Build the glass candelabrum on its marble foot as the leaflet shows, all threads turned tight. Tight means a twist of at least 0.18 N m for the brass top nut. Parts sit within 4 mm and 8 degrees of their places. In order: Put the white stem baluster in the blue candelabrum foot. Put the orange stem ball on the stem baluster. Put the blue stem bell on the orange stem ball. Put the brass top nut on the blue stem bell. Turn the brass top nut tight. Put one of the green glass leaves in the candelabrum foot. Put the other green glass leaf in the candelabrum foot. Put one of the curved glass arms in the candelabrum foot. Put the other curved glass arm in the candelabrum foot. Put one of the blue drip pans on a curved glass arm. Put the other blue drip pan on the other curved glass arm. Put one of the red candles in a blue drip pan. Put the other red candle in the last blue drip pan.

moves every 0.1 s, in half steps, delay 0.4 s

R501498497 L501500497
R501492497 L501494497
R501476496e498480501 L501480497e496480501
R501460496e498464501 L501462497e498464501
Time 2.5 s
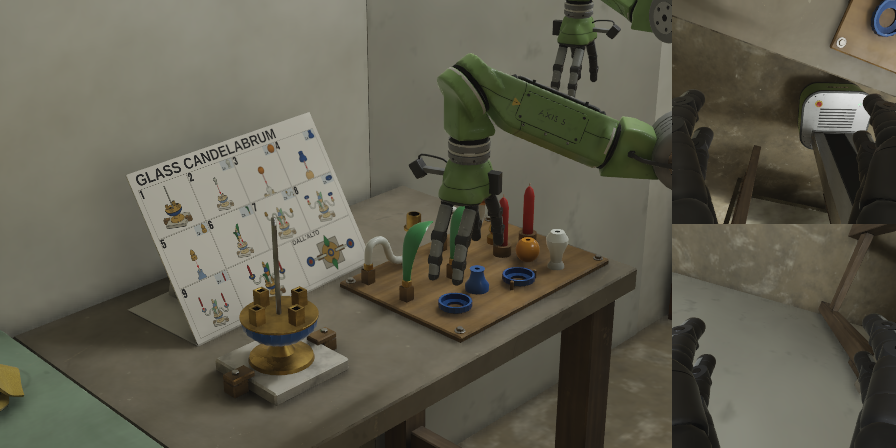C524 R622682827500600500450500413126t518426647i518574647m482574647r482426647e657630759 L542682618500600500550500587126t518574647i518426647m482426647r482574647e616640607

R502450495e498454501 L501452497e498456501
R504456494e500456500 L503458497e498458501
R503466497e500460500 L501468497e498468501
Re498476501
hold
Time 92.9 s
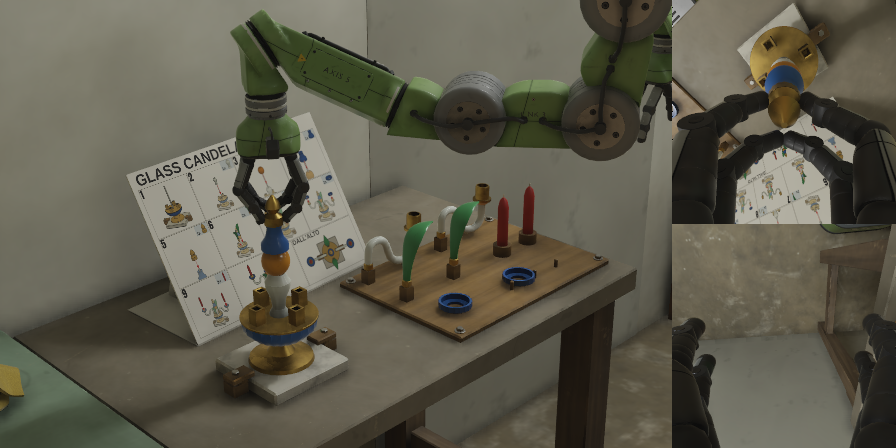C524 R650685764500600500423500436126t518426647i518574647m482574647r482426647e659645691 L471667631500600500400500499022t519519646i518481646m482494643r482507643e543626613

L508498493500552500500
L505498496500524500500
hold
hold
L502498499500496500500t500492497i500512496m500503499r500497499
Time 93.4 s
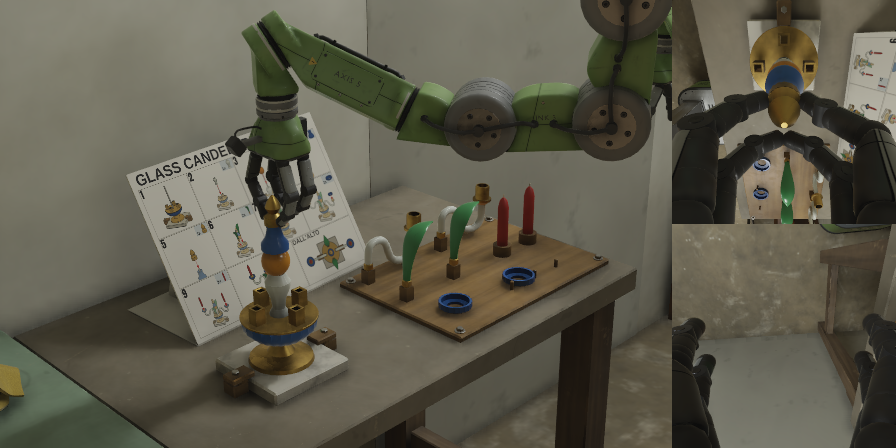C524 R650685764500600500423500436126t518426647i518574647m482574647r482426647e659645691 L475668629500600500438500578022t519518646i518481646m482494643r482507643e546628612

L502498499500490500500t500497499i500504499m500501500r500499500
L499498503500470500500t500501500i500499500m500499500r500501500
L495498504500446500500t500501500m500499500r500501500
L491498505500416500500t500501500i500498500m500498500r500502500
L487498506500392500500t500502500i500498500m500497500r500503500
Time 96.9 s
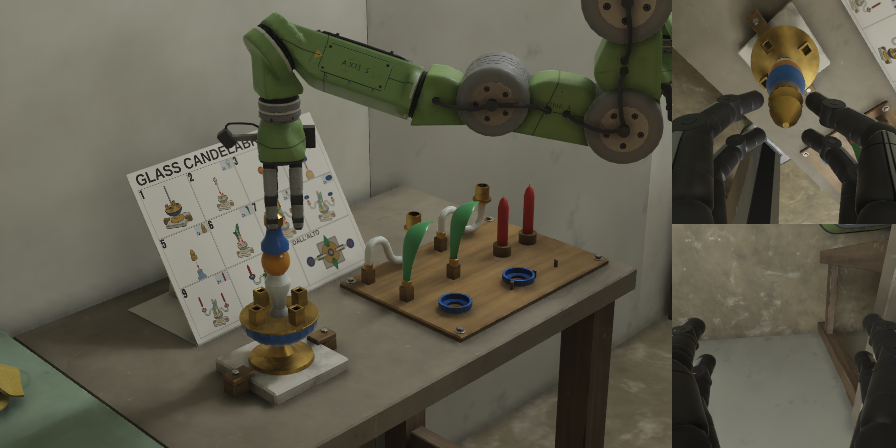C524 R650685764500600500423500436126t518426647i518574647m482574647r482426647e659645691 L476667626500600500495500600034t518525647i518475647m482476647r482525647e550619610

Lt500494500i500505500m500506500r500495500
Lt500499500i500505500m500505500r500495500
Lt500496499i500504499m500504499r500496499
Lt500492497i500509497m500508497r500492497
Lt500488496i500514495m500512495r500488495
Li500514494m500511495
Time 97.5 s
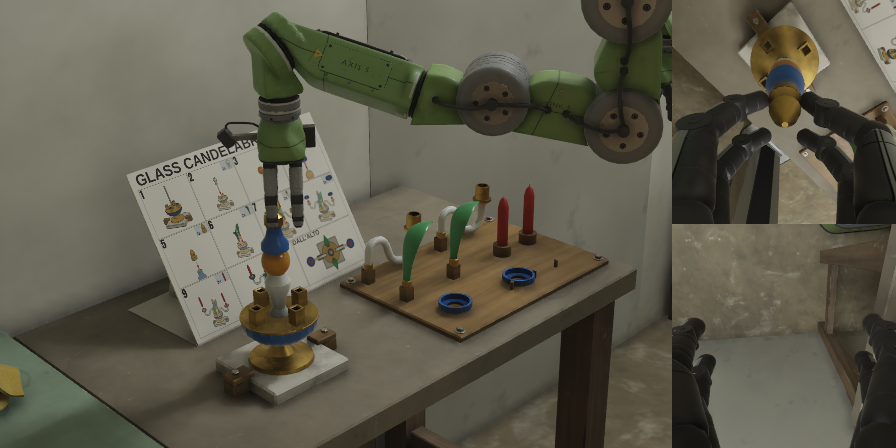C524 R650685764500600500423500436126t518426647i518574647m482574647r482426647e659645691 L476667626500600500496500600025t519520647i518480647m482482647r482520647e550619610

L503498497500514500500t500487496i500516494m500508497r500492497
L502498493500540500500t500488496
L500498487500572500500
L497498484500596500500
L494498483500610500500
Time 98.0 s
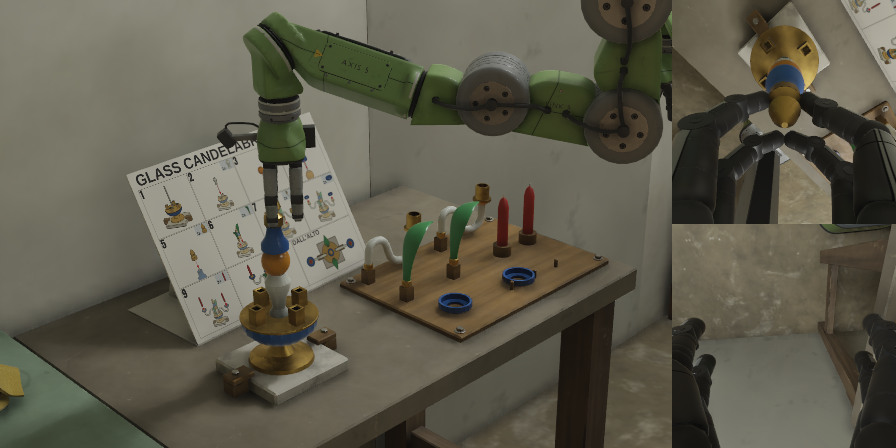C524 R650685764500600500423500436126t518426647i518574647m482574647r482426647e659645691 L476667626500600500499500600021t519519647i518481646m482494642r482507642e550619610

L490498484500614500500
L487498488500616500500
L486498490501616502500
L485498494501616502500
L484498497500616500500
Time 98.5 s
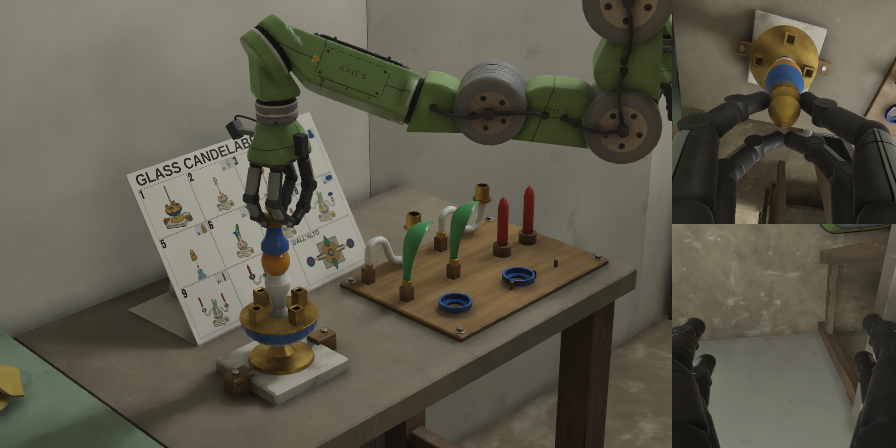C524 R650685764500600500423500436126t518426647i518574647m482574647r482426647e659645691 L474668623500600500574500567021t519519647i518481646m482494642r482507642e548622609

L484498501500614500500e478502503
L485498505500614500500e480502505
L488498508500616500500e483500506
L489498512500616500500
L492498513501616502500e488500508
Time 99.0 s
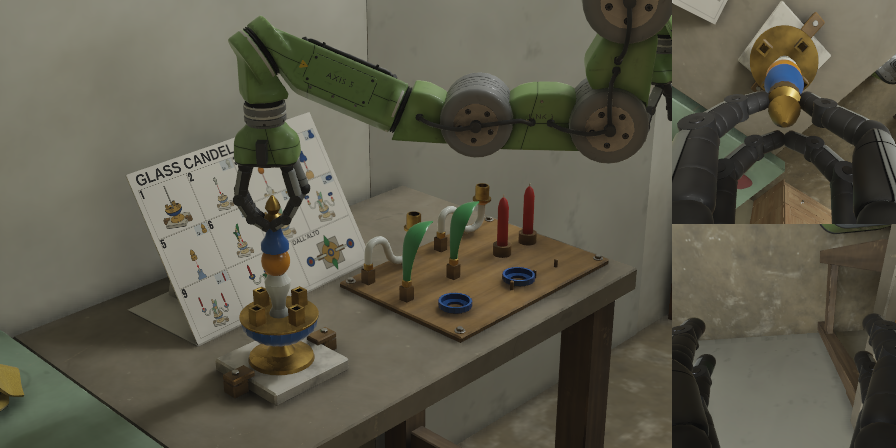C524 R650685764500600500423500436126t518426647i518574647m482574647r482426647e659645691 L470668622500600500598500479021t519519647i518481646m482494642r482507642e544626609

L495498517501616502500e494498508
Re501498502 L500498517500616500500e494500508
L503498516500616500500e496502508
L508498516500616500500e503500508
L512498515500616500500e505500507
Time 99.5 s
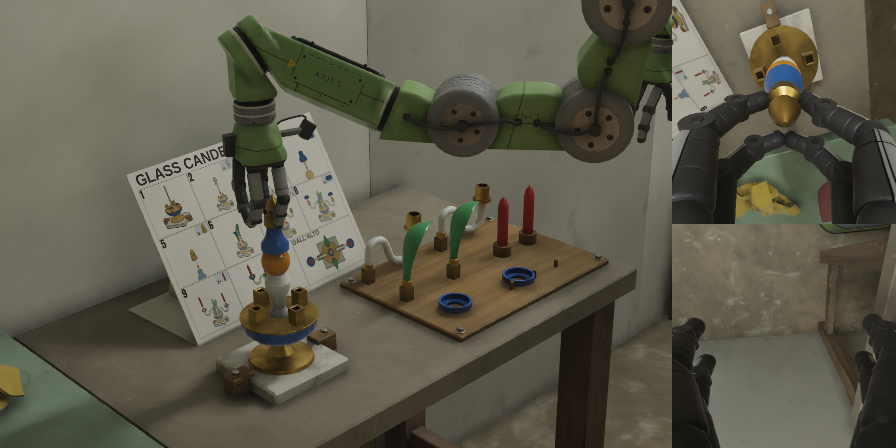C524 R650685764500600500423500436126t518426647i518574647m482574647r482426647e659645691 L467668625500600500530500405021t519518647i518481646m482494642r482507642e540626611

L515500512500616500500e508500506
L515500512500616500500e510502503
L515498507500604500500e510500503
L514498504502582499500e509500501
L508498506502552499500e504498501
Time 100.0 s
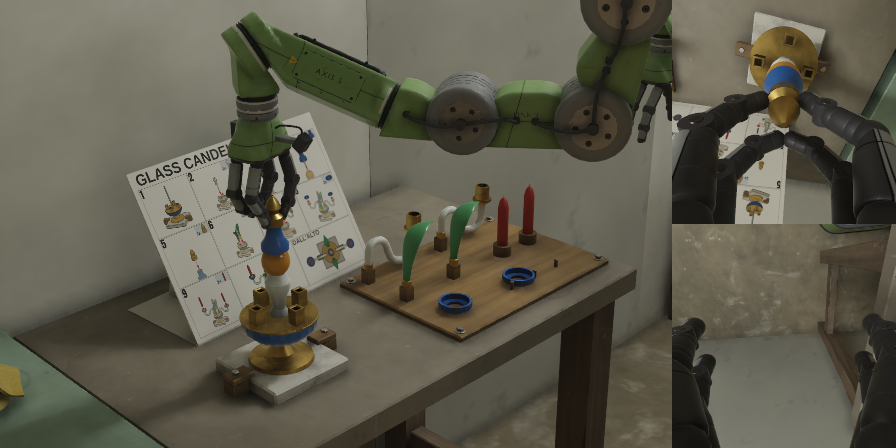C524 R650685764500600500423500436126t518426647i518574647m482574647r482426647e659645691 L468668629500600500432500426022t519519647i518481646m482494642r482507642e540626612

L505498502500524500500
Lt499490496i501514495m500501499r500498499
Lt499489496i501515495m500503499r500497499
Li501515495
Lt499482493i501524490m500511495r500489495
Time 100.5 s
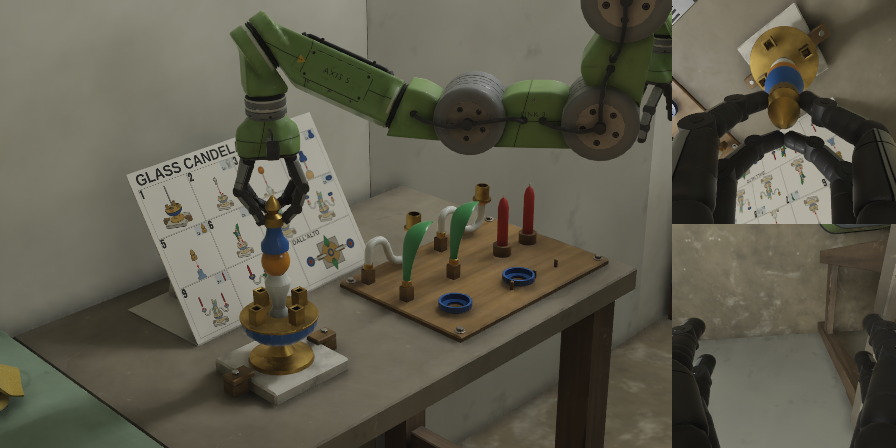C524 R650685764500600500423500436126t518426647i518574647m482574647r482426647e659645691 L471668631500600500401500489021t519518647i518481646m482494642r482507642e543626613

Lt499475488i501535482m500521488r500479488
L504498501500510500500t500474487i501535481m500521487r500479487
L506498500500526500500t500473487i501537481m500522487r500478487
Re501502502 L509498501500542500500i501537481e506498500
L510498499500552500500i501536481e508498499
L512498498500558500500i501537481e508498499
L511498496500558500500t498474487i501537481e508500499
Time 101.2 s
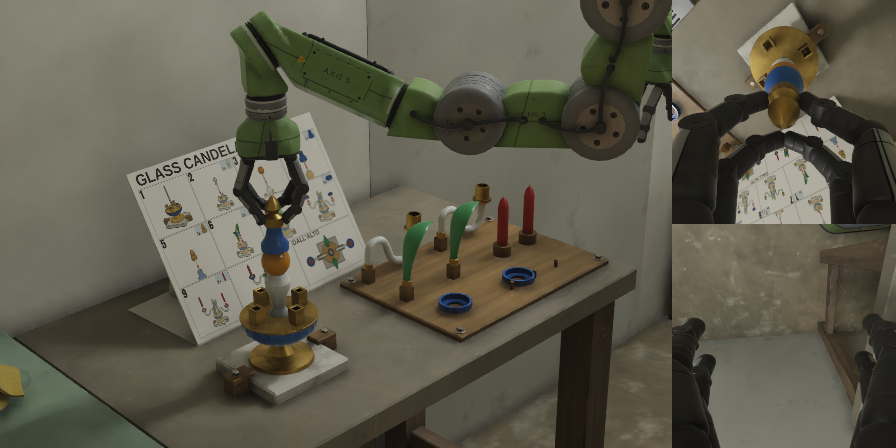C524 R650685764500600500423500436126t518426647i518574647m482574647r482426647e659645691 L471668631500600500400500492020t519518647i518481646m482496642r482506642e543626613

Re498518505 L511498496500558500500i501537481e508496497
L511498494500558500500i502537480
L511498496502554499500i502537480
L513498500500548500500i502536481
L511498502500540500500i502535481
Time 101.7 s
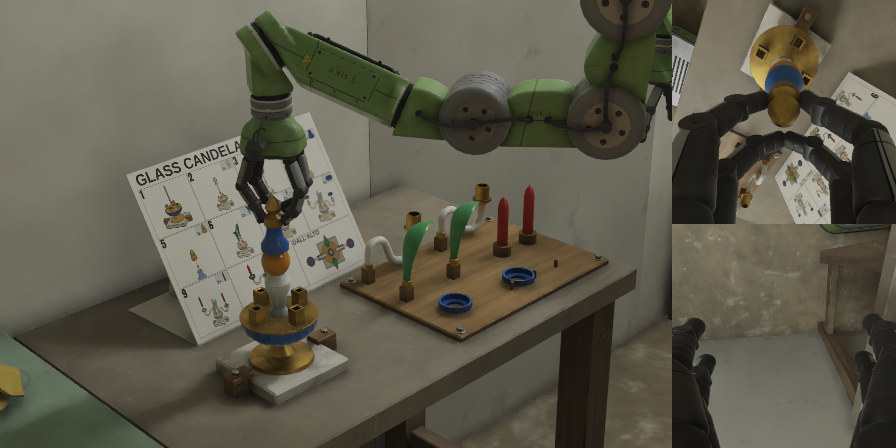C524 R650685764500600500423500436126t518426647i518574647m482574647r482426647e659645691 L473668631500600500407500536020t520517647i518481647m482496642r482506642e545626612

L512498504500530500500i502535481
L513498506502518499500
hold
hold
hold
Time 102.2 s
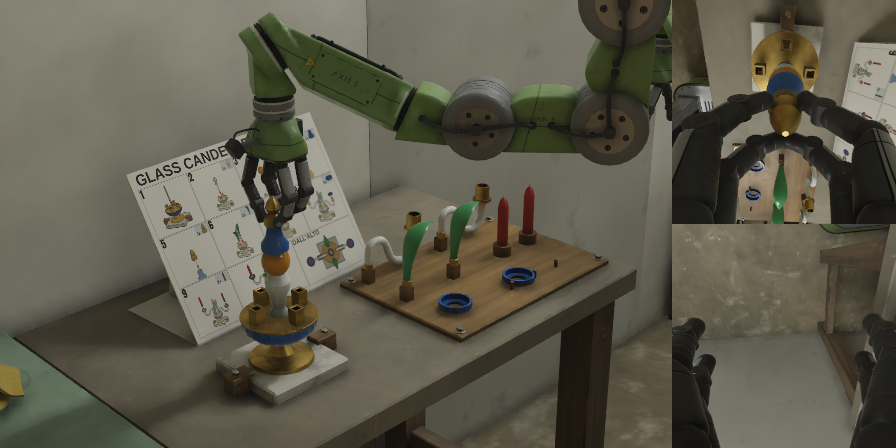C524 R650685764500600500423500436126t518426647i518574647m482574647r482426647e659647692 L473668628500600499432500573017t519517646i518484646m482496642r482506642e546628612

hold
L507496502500500500500
hold
hold
hold
Lt499478490i500528485m500520489r500480489
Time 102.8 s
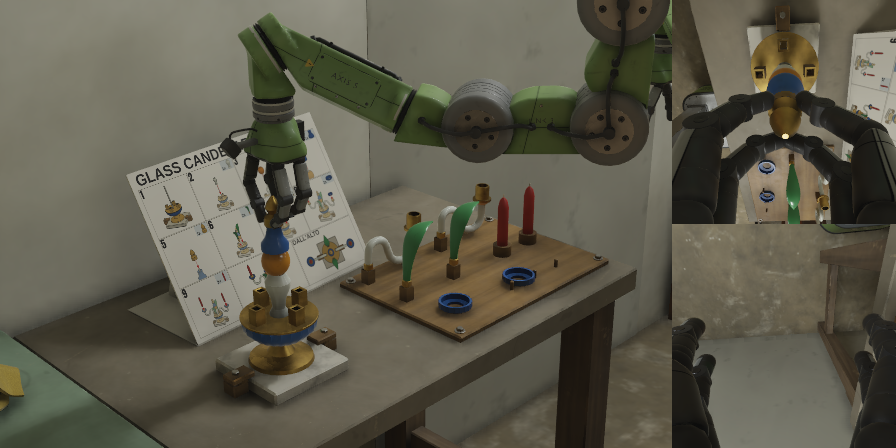C524 R650685764500600500423500436126t518426647i518574647m482574647r482426647e659647692 L473668627500600500438500578015t520516646i518485646m482496642r482506642e546628611

Lt500490496i500513495m500509496r500491496
Lt500501500i500500501m500499500r500501500
Li500499500m500498500r500502500
Lt499501499i500499499m500498499r500502499
Lt499500499i500499499m500498500r500502500
Lt499501499i500499499m500496500r500503500
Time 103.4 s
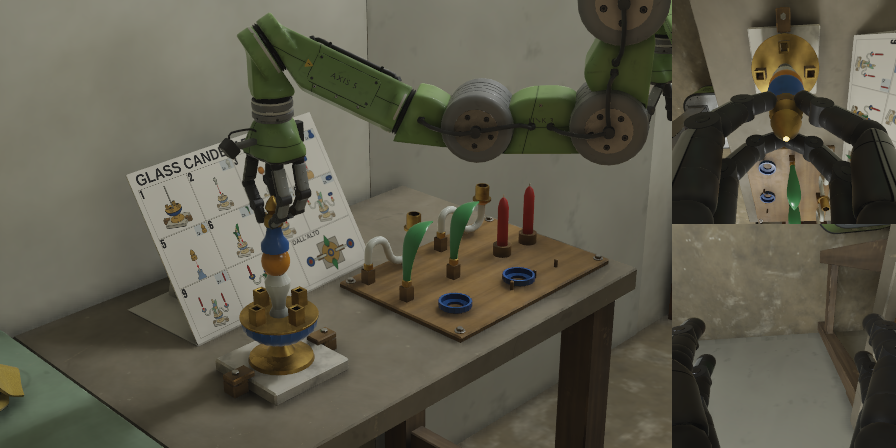C524 R650685764500600500423500436126t518426647i518574647m482574647r482426647e659647692 L473668627500600499438500578014t520516646i518486646m482495643r482506642e546628611

Lt499506500i500494500m500487503r500511503
Lt499507500i500493500m500486503r500513503
Lt499505500i500494500m500488503r500511503
Lt499500500i500498500m500493502r500507502
Lt500498500
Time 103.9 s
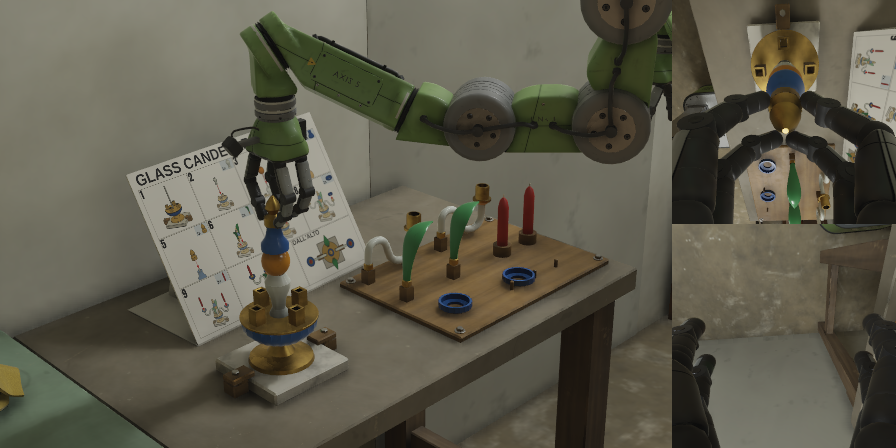C524 R650685764500600500423500436126t518426647i518574647m482574647r482426647e659647692 L474668628500600499438500578024t519521646i518481646m482491643r482511642e546628612

hold
Lm500499500
Lm500499500
hold
L503498503500484500500
L503500509500462500500
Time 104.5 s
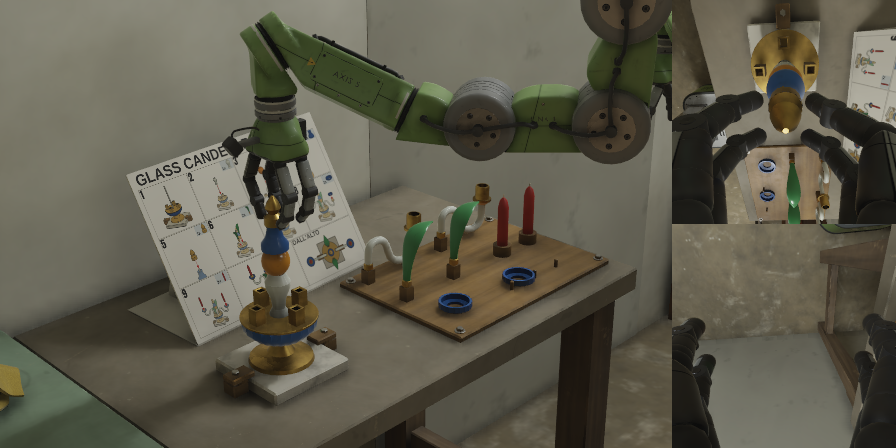C524 R650685764500600500423500436126t518426647i518574647m482574647r482426647e659647692 L474668628500600500438500578034t518525646i518475646m482476646r482524646e546628611

L500500513500442500500
L494500508500428500500
L491498505501424502500
L491498503503430501500
L494498502502450499500
L497498499500472500500
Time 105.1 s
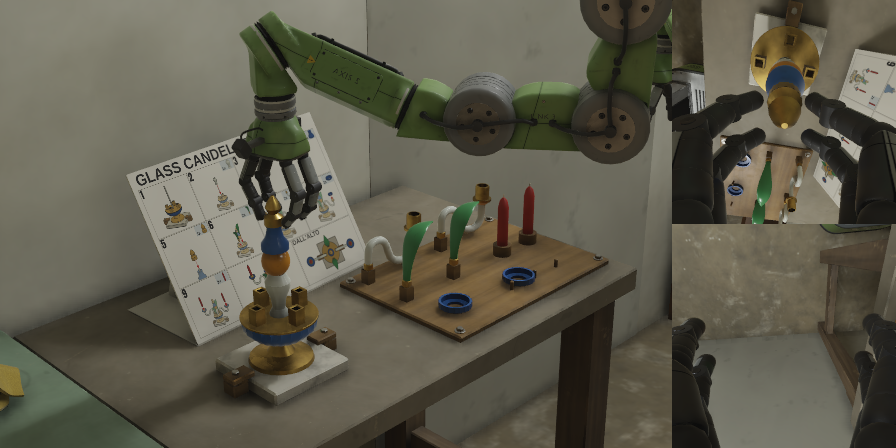C524 R650685764500600500423500436126t518426647i518574647m482574647r482426647e659647692 L474668630500600499417501555034t518525646i518475646m482476646r482524646e546626612

L502498499500496500500
L506498498500516500500
L506498498500518500500
hold
hold
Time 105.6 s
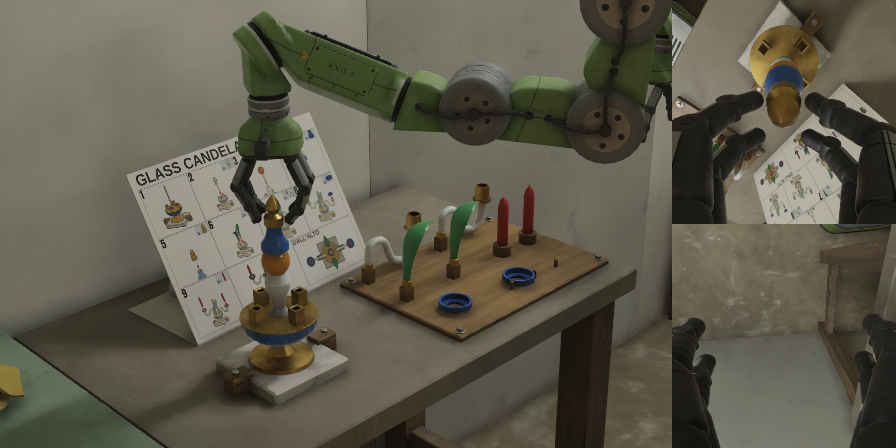C524 R650685764500600500423500436126t518426647i518574647m482574647r482426647e659647692 L472668631500600500401500513034t518525646i518475646m482476646r482524646e545623612

L505498502
L506498506
hold
L504498501
hold
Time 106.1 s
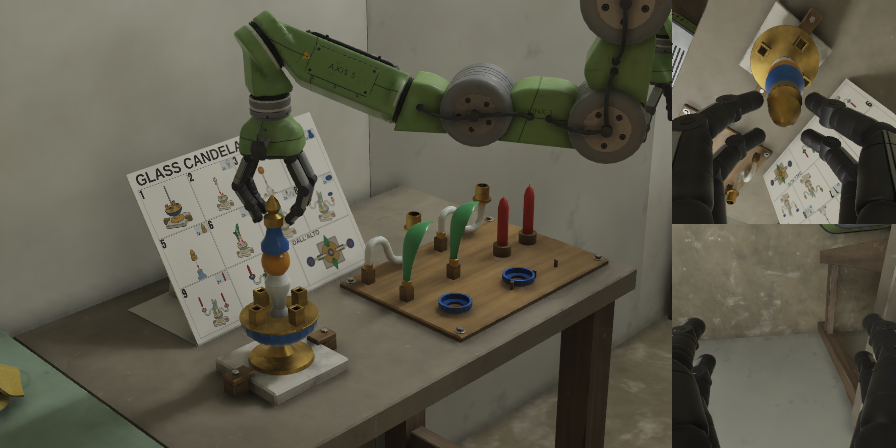C524 R650685764500600500423500436126t518426647i518574647m482574647r482426647e659647692 L472668631500600500402500521034t518525646i518475646m482476646r482524646e545623612

hold
Lt500498500i500502500m500502500r500498500
Lt500496500i500504500m500505500r500495500
Lt500496500i500504500
Lt500501500i500504500m500505500r500495500
Li500504500m500505500r500495500
Li500504500m500505500r500495500
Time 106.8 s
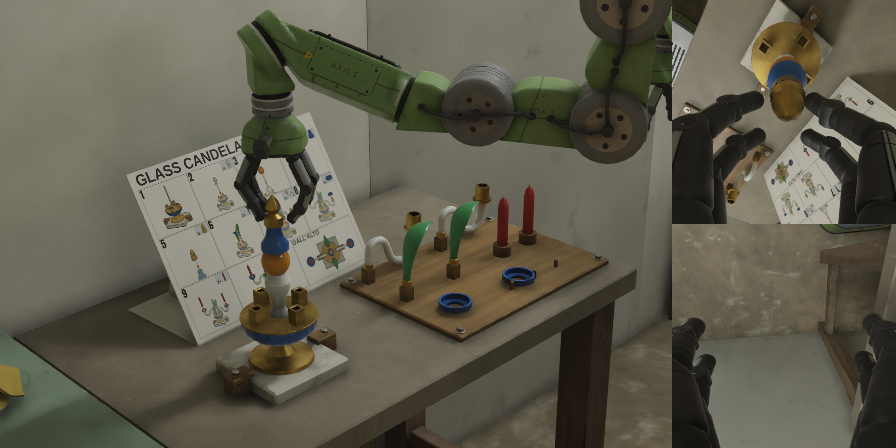C524 R650685764500600500423500436126t518426647i518574647m482574647r482426647e659647692 L473668632500600500402500522032t518523646i518476646m482476646r482523646e546623613

Li500504500m500505500r500495500
Li500504500m500505500r500495500
Li500500501m500505500r500495500
Li500499500m500505500r500495500
Lm500505500r500495500
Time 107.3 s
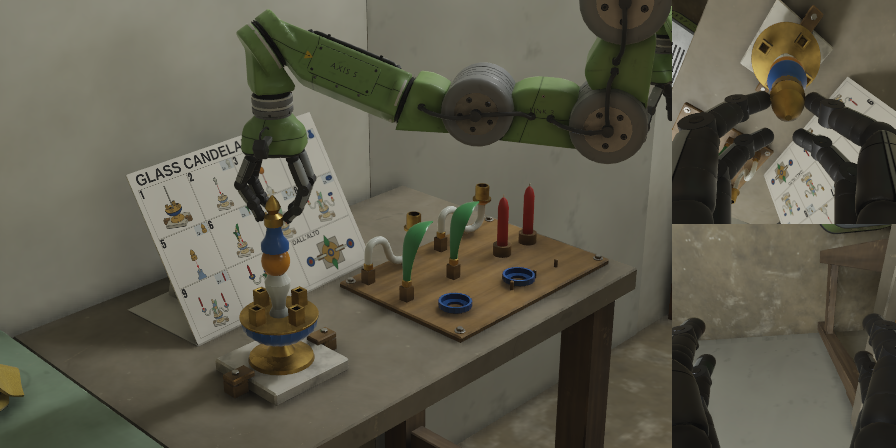C524 R650685764500600500423500436126t518426647i518574647m482574647r482426647e659647692 L473668632500600500402500522026t518524646i518482646m482484646r482516646e546623613

Lm500505500r500495500
Lm500505500r500495500
Lt500495499i500509497m500507497r500493497
Lt500484495i500524490m500521488r500479488
Lt500475490i500535481m500532478r500468478
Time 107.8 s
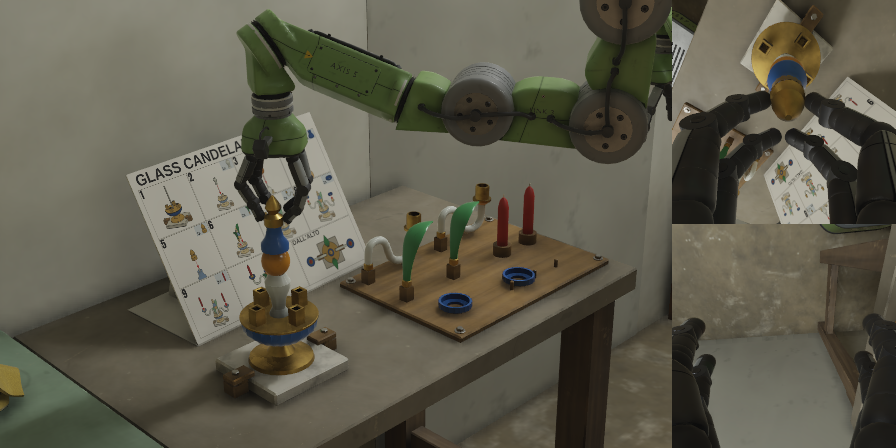C524 R650685764500600500423500436126t518426647i518574647m482574647r482426647e659647692 L473668632500600500402500521026t518524646i518482647m482491647r482508647e546623613

L502498499500502500500t500474488i500537479m500534476r500466476
L503498497500512500500t500474488m500534476r500466476
L503498497501522502500
L505498496501530502500
L504498494500534500500i500537479
L504498492500536500500
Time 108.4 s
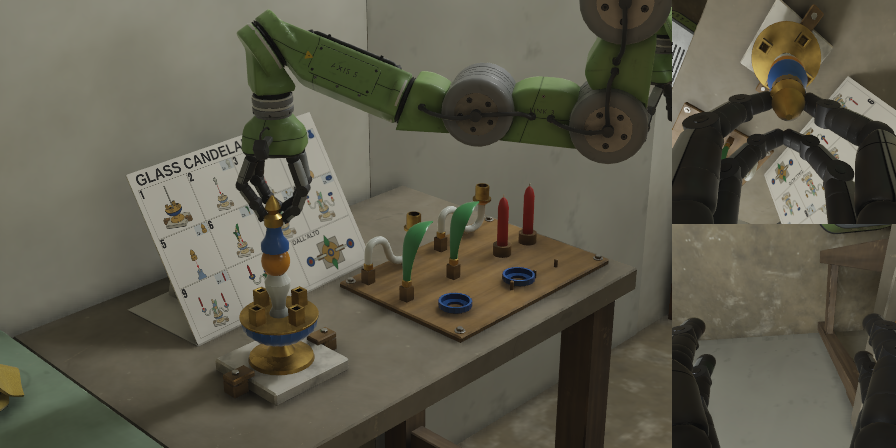C524 R650685764500600500423500436126t518426647i518574647m482574647r482426647e659647692 L473668632501600500402501522019t518520646i518485646m482495645r482505645e546623613

L504498492498534501500
L499500498500496500500
Lt501479490i500537478
Lt501482491i500533480
Lt501486493i500528481m500536475r500464475
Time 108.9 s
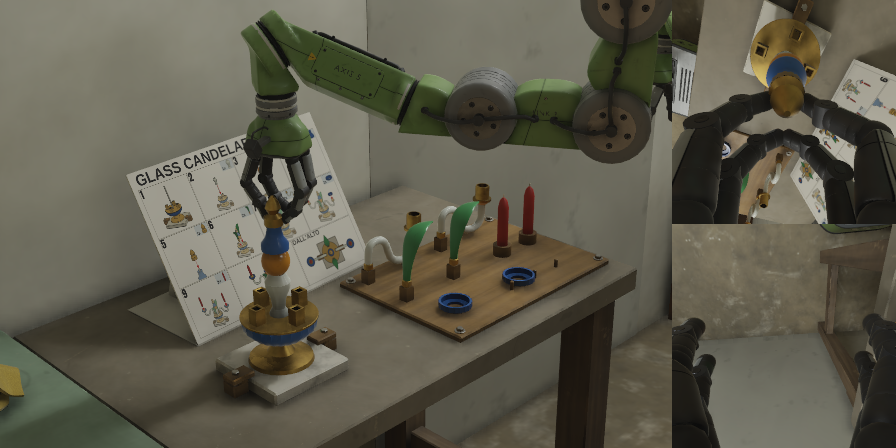C524 R651685764500600500423500436126t518426647i518574647m482574647r482426647e659647692 L475668632500600500411500546016t518518645i518485646m482495645r482505645e546625613

hold
L497502492500500500500
hold
Li500528482m500537475r500463475
hold
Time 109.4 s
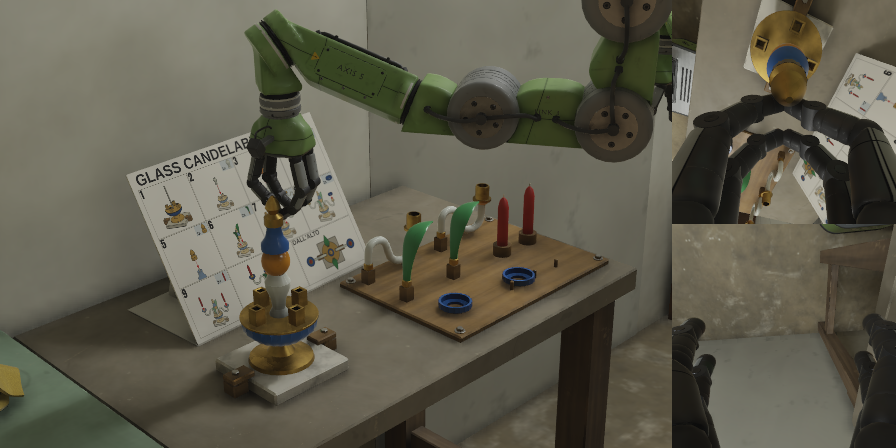C524 R651686765500600499423499436126t518426647i518574647m482574647r482426647e659647692 L476668634501600501411500545000t517506641i518495643m482495645r482504645e547625613

hold
Lt501491496i500522487m500531480r500470480
Lt501504501i500503497m500508493r500493493
Lt501517505i500483503m500485500r500516500
Lt501520505i500478504m500478501r500522501
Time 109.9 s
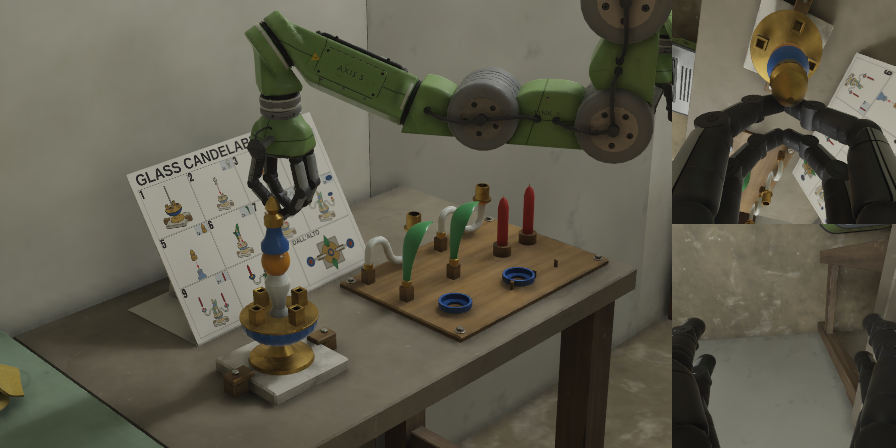C524 R651685764500600500423500436126t518426647i518574647m482574647r482426647e659647692 L476668634501600501411500545000t518506641i518496643m482495646r482504646e547625613

Lt501517504i500477504m500480502
Lt500506501i500488502m500489501r500510501
Li500497500m500497500
Lt500498500i500502500
hold
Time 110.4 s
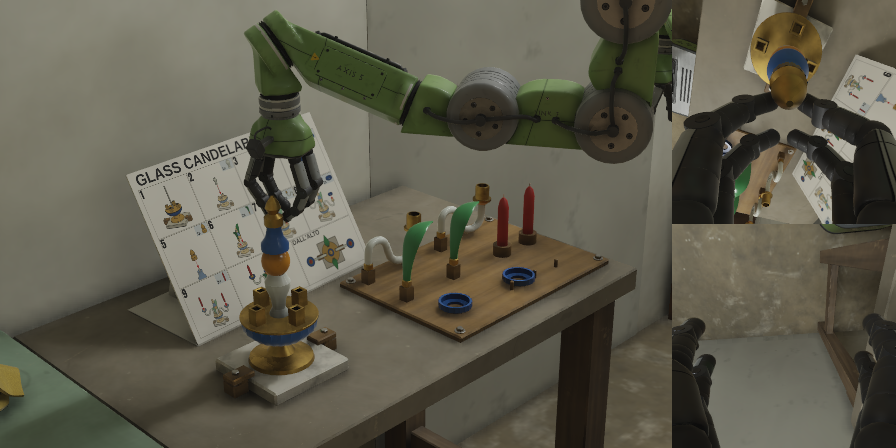C524 R650685764500600500423500436126t518426647i518574647m482574647r482426647e659647692 L475668633501600501411500545021t518521646i518483645m482484646r482516646e547625613

hold
Lm500501500r500499500
hold
L501498497t500501500m500499500r500501500
L498486494t500506500i500494500m500494500r500506500
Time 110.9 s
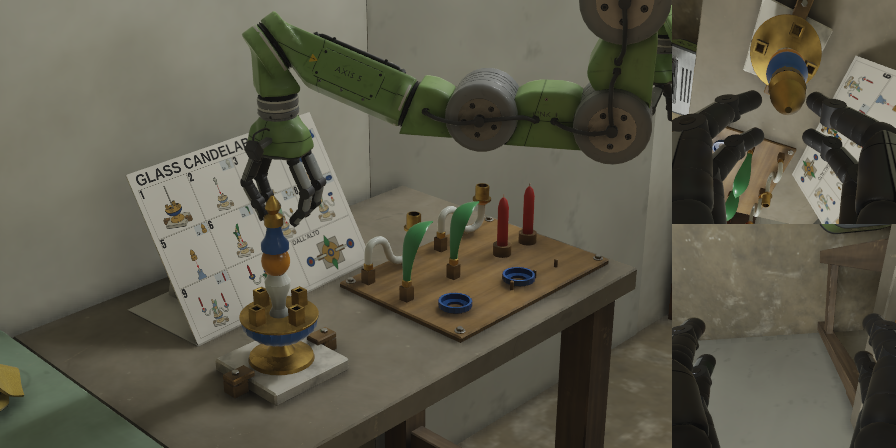C524 R650685764500600500423500436126t518426647i518574647m482574647r482426647e659647692 L475669633501600501411500545036t519525647i518474647m482474647r482526647e547625613

L497468491
L497448491
L500436494
L504444505498490501500
L510462518498478501500
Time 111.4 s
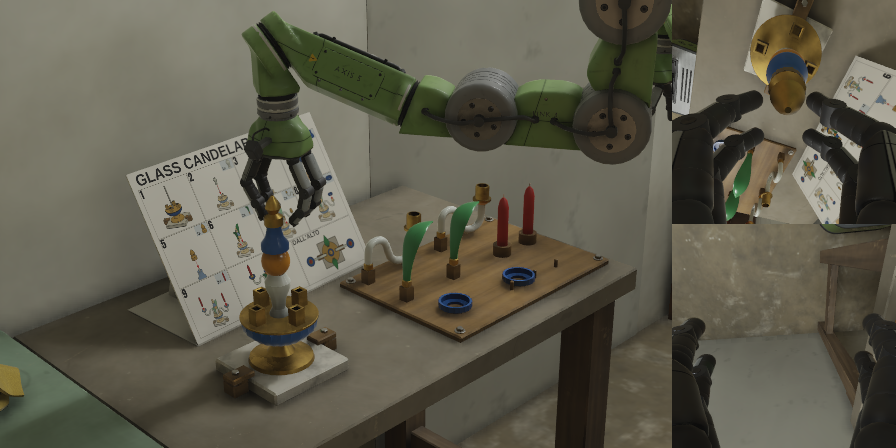C524 R650685764500600500423500436126t518426647i518574647m482574647r482426647e659647692 L475668633501600501411500545038t519527647i518473647m482473647r482527647e547625613

L517478532499462503500
L525488542499448503500
L533496552497436503500e518500521
Re499500503 L539502556497428503500e519514523
Re501498502 L541508558499424504500e521520523
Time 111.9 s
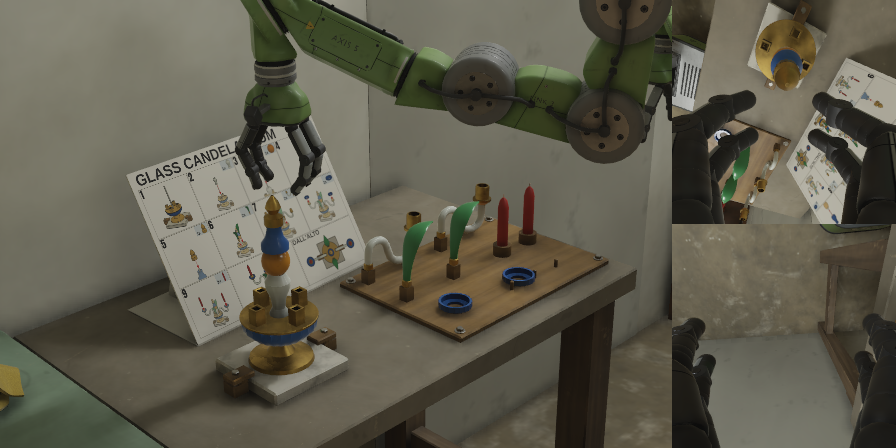C524 R650685764500600500423500436126t518426647i518574647m482574647r482426647e659647692 L475655633500600500408500538046t519531647i518469647m482469647r482531647e546615613

Re500496500 L543510557499420504500e524516521
L544514553500420506500
L546518552500420506500
L549524549502420506500
L552524547503420508500
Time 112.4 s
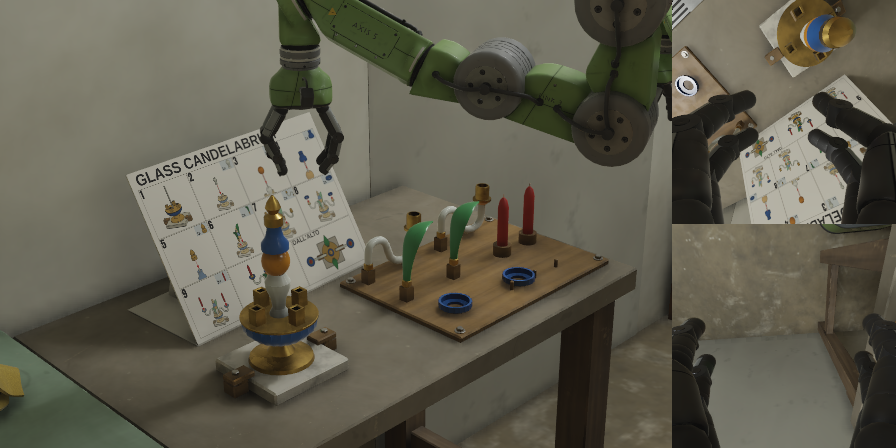C524 R650685764500600500423500436126t518426647i518574647m482574647r482426647e659647692 L483655647497600497402497481046t519531647i518469647m482469647r482531647e552616618

L554528545503422508500
L555532542503422508500
L556538540503420508500
L559542537503420509500
L561548534506420511500
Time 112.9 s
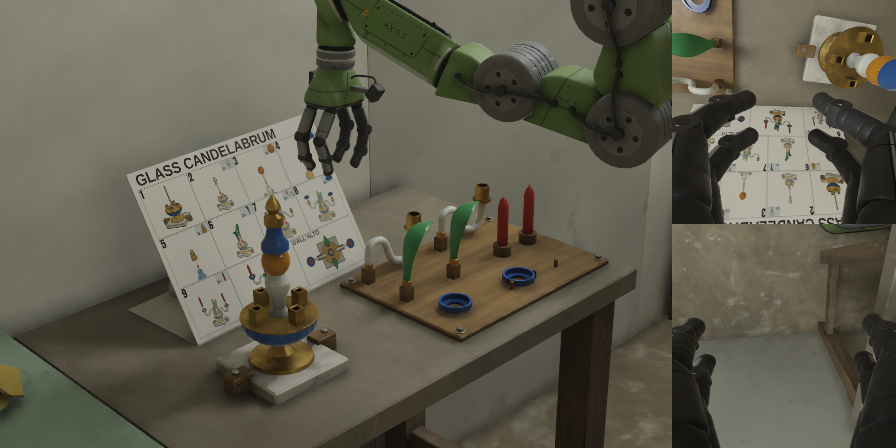C524 R650685764500600500423500436126t518426647i518574647m482574647r482426647e659647692 L495660661494600494440491420046t519531647i518469647m482469647r482531647e560619622

L564556533506422511500
L563568529506424511500
L564580526506426511500
L554596521507436508500
L543610515506452506500
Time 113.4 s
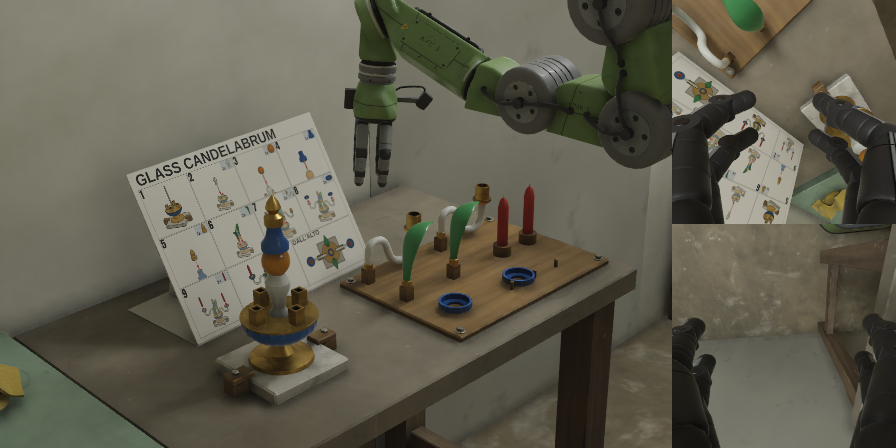C524 R650685764500600500423500436126t518426647i518574647m482574647r482426647e659647692 L510671672490599491508491401046t519531647i518469647m482469647r482531647e569624623

L525612506504470505500
L511602500
L502584499
L499570498
L499548498
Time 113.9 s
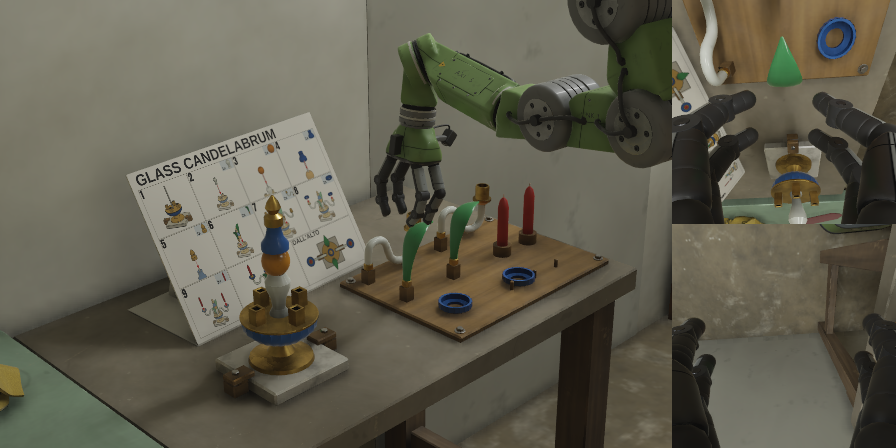C524 R651685764500600500423500436126t518426647i518574647m482574647r482426647e659647692 L525694678488599488564498423046t519531647i518469647m482469647r482531647e576632622

L501530496
L499514498
hold
hold
L505488502
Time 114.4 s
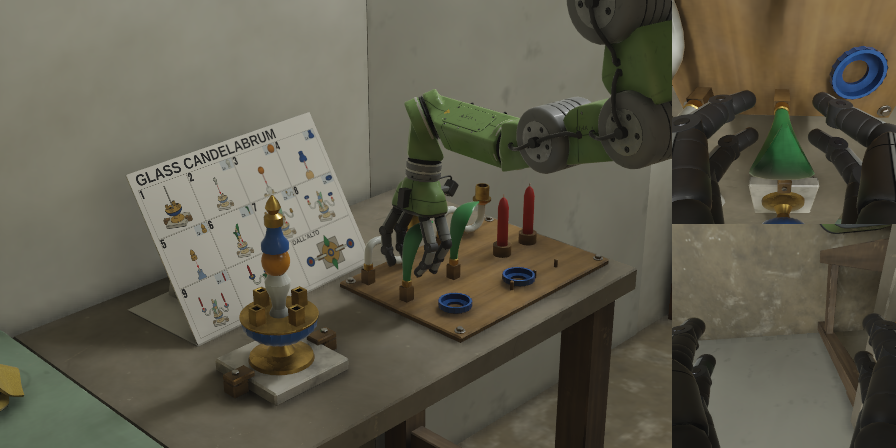C524 R650685764500600500423500436126t518426647i518574647m482574647r482426647e659647692 L526715679488598487568499427046t519531647i518469647m482469647r482531647e575639623

L509478507
L509474507
L506478504
L501500502
L497524497
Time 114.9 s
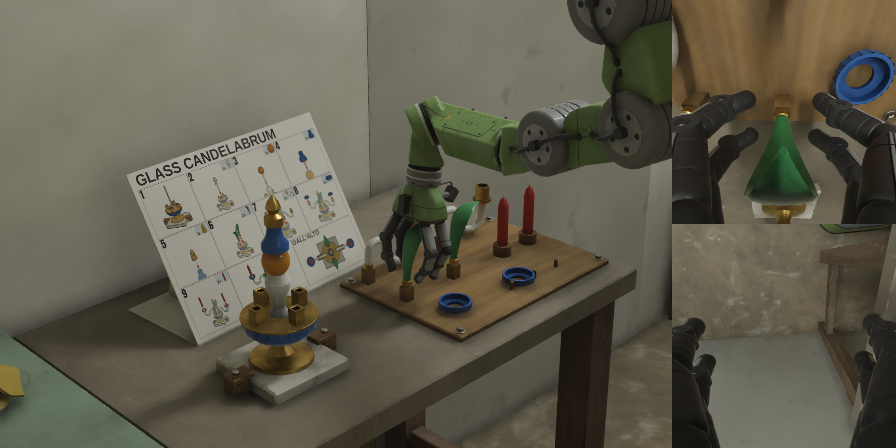C524 R651685764500600500423500436126t518426647i518574647m482574647r482426647e659647692 L526716679488599488568500427046t519531647i518469647m482469647r482531647e576640623

L496528495
L499520496
hold
L501502497
hold
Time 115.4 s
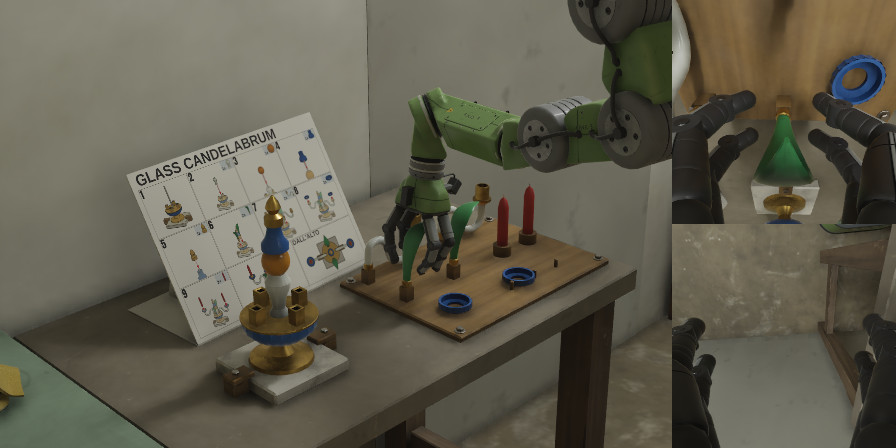C524 R651685764500600500423500436126t518426647i518574647m482574647r482426647e659647692 L527715681488599488568500426046t519531647i518469647m482469647r482531647e576639624

hold
Lm500508500r500490500
Lm500512500r500486499
Lm500517495r500483495
Lm500517495r500483495
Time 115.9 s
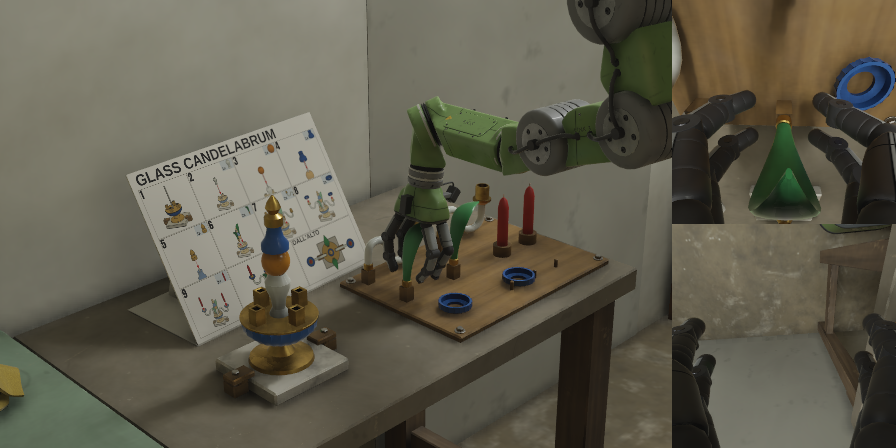C524 R651685764500600500423500436126t518426647i518574647m482574647r482426647e659647692 L527718680488599488568500426046t519531647i518469647m482469647r482531647e575640624

Lm500517494r500484494
Lm500516493r500484493
Lm500516493
hold
hold
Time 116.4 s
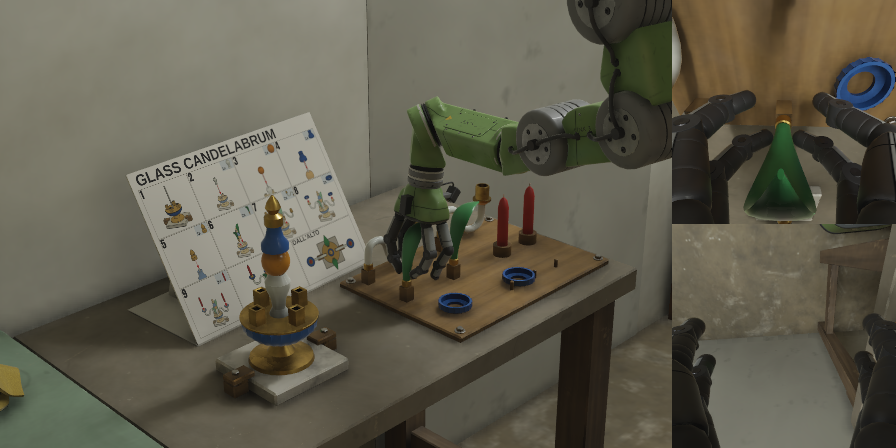C524 R650685764500600500423500436126t518426647i518574647m482574647r482426647e659647692 L527718680488599488568500426046t519531647i518469647m482484644r482515644e575640624

L501482497
L499462498
L499444498
L494432496500496500500
L477428493502486499500
L453432487502474499500e477478512
L422436476501456497500e457480521
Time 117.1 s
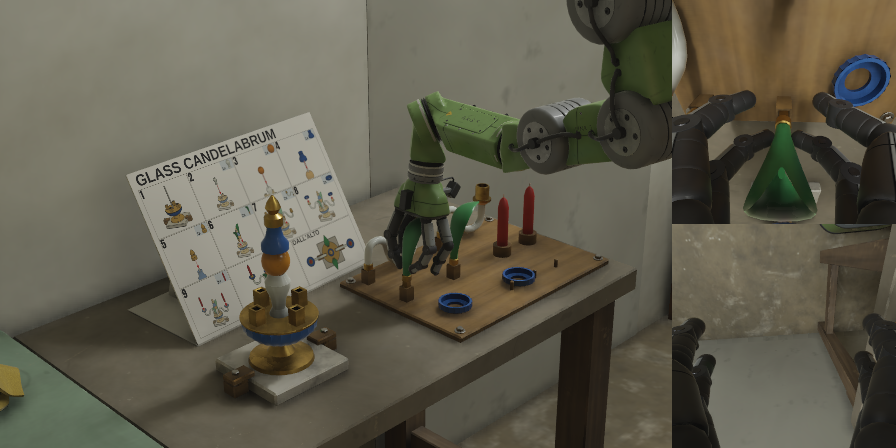C524 R650685764500600500423500436126t518426647i518574647m482574647r482426647e659647692 L527714680488599489568500426046t519531647i518469647m482485644r482514644e576639623

L397440466501442497500e440472527
L382446454502430499500e426464524
L378456443502424499500
L379462432502422499500
L383468424503422501500e415472498
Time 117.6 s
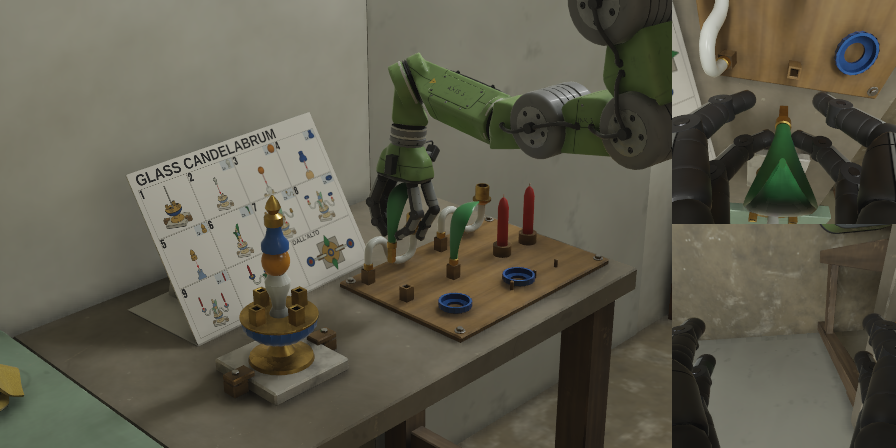C524 R651685764500600500423500436126t518426647i518574647m482574647r482426647e659647692 L518697678490599488580501440046t519531647i518469647m482485644r482514644e571633625

L391474417503422503500
L398482413503424503500
L411488414503430503500
L428498421503440503500
L445504434501454504500
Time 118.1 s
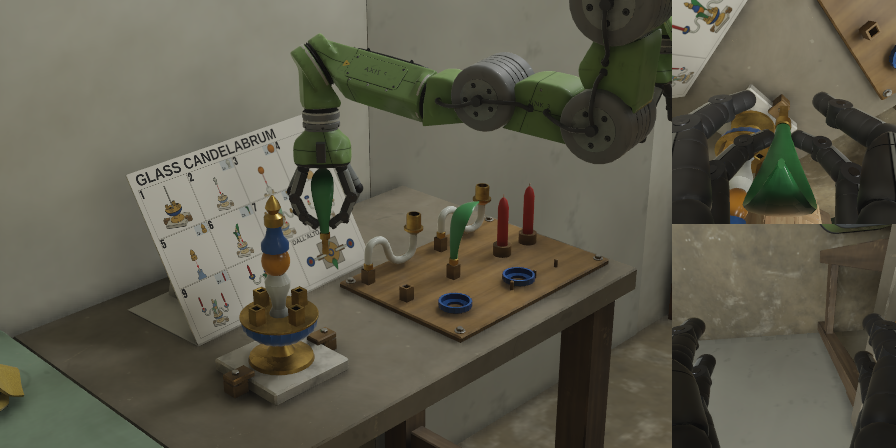C524 R650685764500600500423500436126t518426647i518574647m482574647r482426647e659647692 L487686663501599487600499504046t519531647i518469647m482485644r482514644e550623628

L460508446501464504500
L476512466501476504500
L489514481499488503500
L497508492
hold
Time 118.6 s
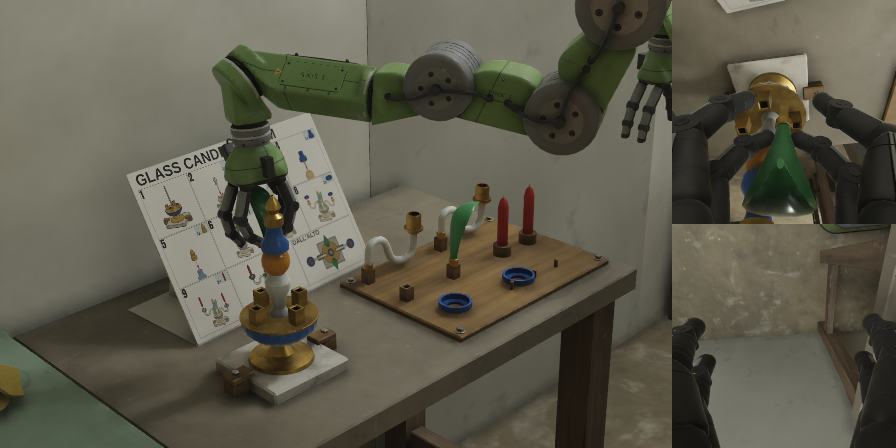C524 R650685764500600500423500436126t518426647i518574647m482574647r482426647e659647692 L465684642507599492581499559046t519531647i518469647m482485644r482514644e533616621

L503500501501500502500
hold
L504498499
hold
hold
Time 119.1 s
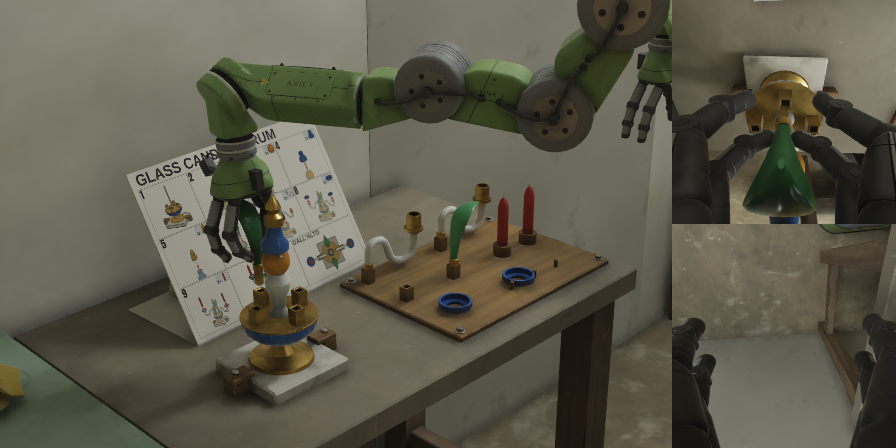C524 R650685764500600500423500436126t518426647i518574647m482574647r482426647e659647692 L461687637507599492574500568046t519531647i518469647m482485644r482514644e530617619

hold
hold
hold
L503496501
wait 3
L502502499
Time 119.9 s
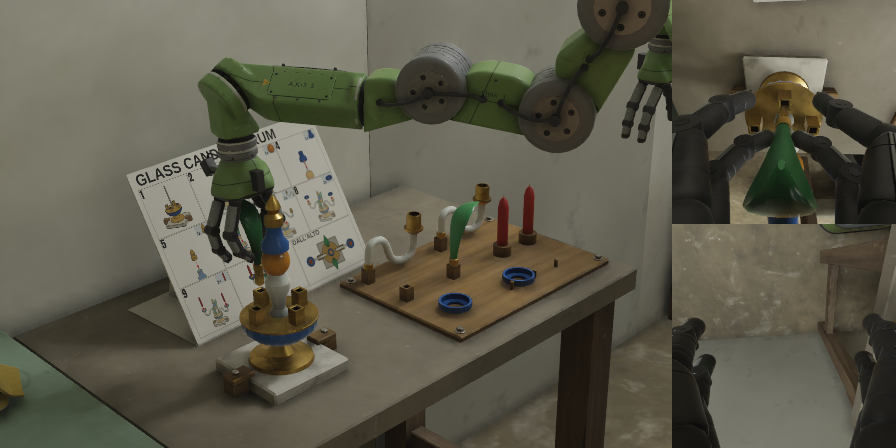C524 R650685764500600500423500436126t518426647i518574647m482574647r482426647e659647692 L461687637506600493574500568046t519531647i518469647m482485644r482514644e531617619

L502506499497500499500
L504508501493498498500e493506509
L504510501e496512508
Re499500503 L502510499e499514503
Re499496503 L502508499e498512501
Re499496504 L502508499e498512501
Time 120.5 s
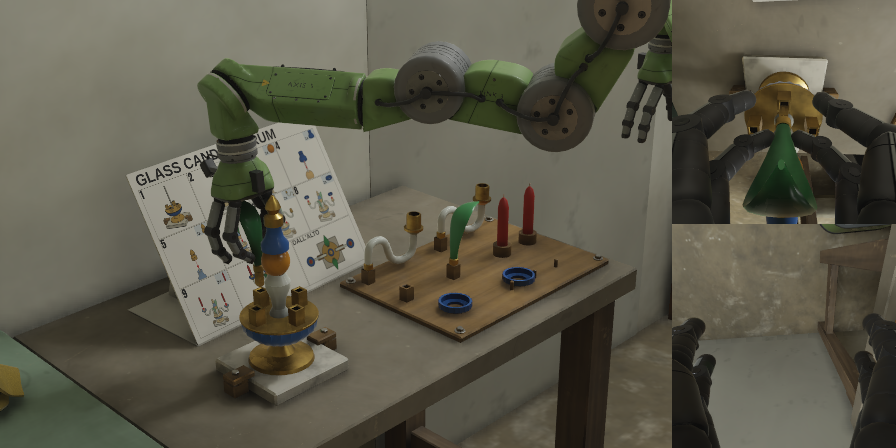C524 R650685764500600500423500436126t518426647i518574647m482574647r482426647e659647692 L461688637507599491574501568046t519531647i518469647m482485644r482514644e530617620

Re499496503 L504510499e498512501
L502510499
L502510499
L502510499
L502510499
